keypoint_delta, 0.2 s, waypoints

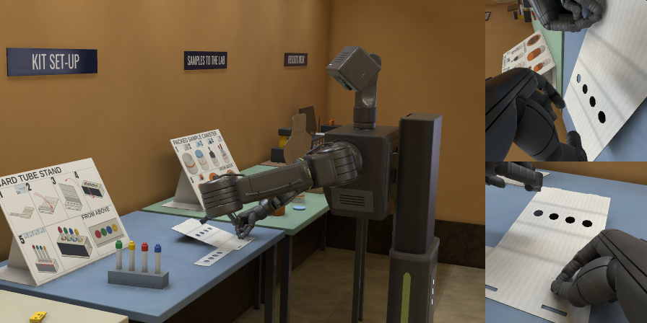R 9 593 2095, -25 80 -54, -92 -1 40, 0, tips 16 35 103, 14 44 104, 6 37 59, -9 34 53, -18 33 47. L -107 529 2037, -69 66 29, -36 3 -93, 19, tips 14 -17 91, 14 -62 92, 5 -37 62, -9 -34 55, -18 -33 50. Base. Camera 605, 0 16 99, 100 -2 0

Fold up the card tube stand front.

R499507499503501501503502501t497497501i499503501m500500501r500500500l500500501 L485488519521524478514518489t500501500i500499500m500500500r500500500l500500500 B500500500
